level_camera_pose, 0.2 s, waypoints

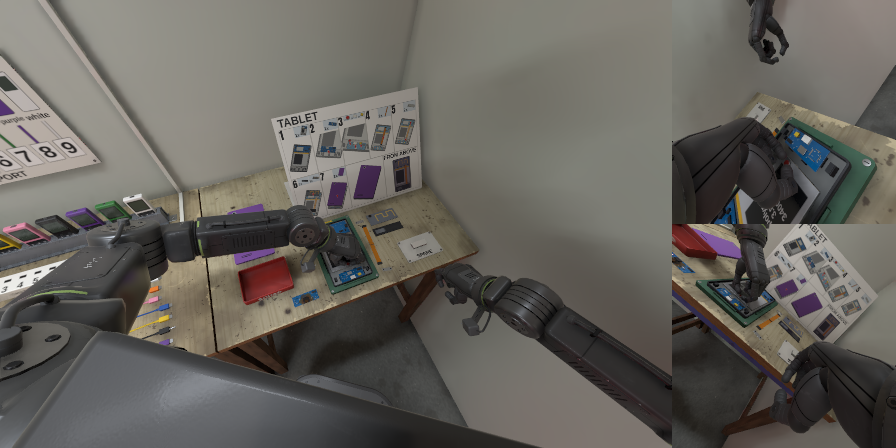R 248 578 224, -2 100 4, -36 -5 93, 3, tips 14 28 90, 15 51 92, 5 36 62, -8 34 56, -18 32 50. L 31 625 315, 5 100 0, -100 5 -8, 2, tips 14 -29 91, 15 -50 92, 5 -37 62, -8 -33 55, -18 -33 50. Base. Head 13 54. Camera 641, 0 81 58, 100 0 0
R562644306498600504464495593003t500500500i500500500m500500500r500500500l500500500 L508656329505600500400505492002t500500500i500500500m500500500r500500500l500500500 B500500500 E500500

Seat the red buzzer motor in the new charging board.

L508656329505600500400505492000t501495500i501505500
